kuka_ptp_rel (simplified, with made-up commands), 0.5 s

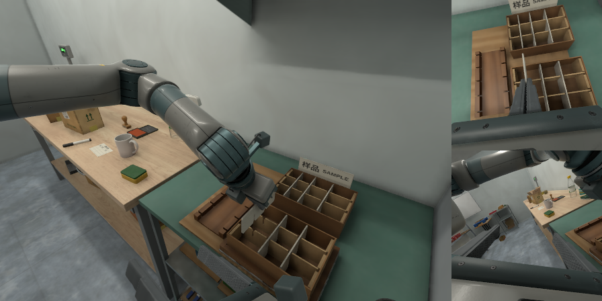R joints -4 11 6 133 -82 93 -17, 349 -60 230, -3 99 -13, 83 -5 -56, 128. L joints 83 11 -102 106 -131 87 105, 620 -32 149, 51 5 -86, 8 -100 -1, 2. Torso joints 824. Camera 266 -288 573, 58 63 -51, 71 -70 -4

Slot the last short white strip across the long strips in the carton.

L: PTP_REL {A1 -0.36, A2 -0.04, A3 -0.23, A4 -0.07, A5 -0.41, A6 -0.10, A7 0.16}
L: GRIP(0.2)
